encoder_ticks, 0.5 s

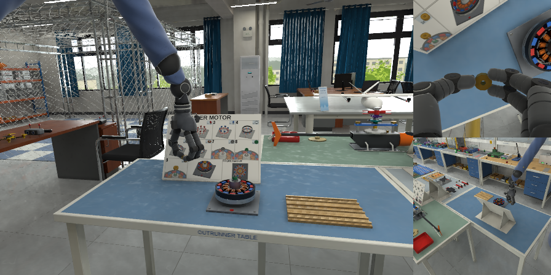R joints -1 136 -76 108 -10 28 -108, 187 -925 129, 0 0 -100, -92 -39 0, 19, tips 0 -22 158, 15 18 160, -15 20 160. Torso joints 656. Base. Camera -763 -633 441, 90 -36 -23, -38 -92 -4
2039,3596,1186,3276,1930,2368,822,19,0,-22,158,15,18,160,-15,20,160,656,0,0,2048

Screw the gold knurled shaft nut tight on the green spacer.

2056,3544,1037,3140,2027,2447,623,4,0,-19,157,15,16,159,-15,18,159,655,0,0,2048
